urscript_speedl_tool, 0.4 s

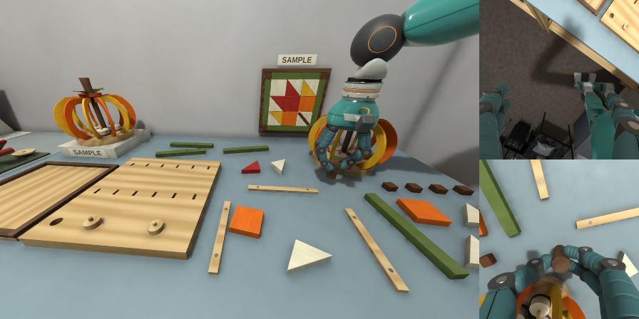R 229 191 328, 0 100 0, -97 0 25, 14, tips 0 -16 144, 12 14 146, -12 16 146. L -417 -81 -76, 0 100 0, 90 0 43, 126, tips 0 75 145, 12 -74 147, -12 -74 147. Base. Head -25 29. Camera 235, 0 48 88, 100 0 0

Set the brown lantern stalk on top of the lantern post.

speedl(in_tool([-0.024, -0.009, -0.112, 0.00, 0.00, -0.58]), a=5) # right
rq_move(255) # right
set_thumb([0.000, 0.000, 0.000]) # right
set_index([0.000, 0.000, 0.000]) # right
set_middle([0.000, 0.000, 0.000]) # right
speedl(in_tool([0.000, 0.000, 0.000, 0.00, 0.00, 0.00]), a=5) # left
rq_move(0) # left
set_thumb([0.000, 0.000, 0.000]) # left
set_index([0.000, 0.000, 0.000]) # left
set_middle([0.000, 0.000, 0.000]) # left
set_base([0.000, 0.000, 0.000])
set_head([0.00, 0.00])
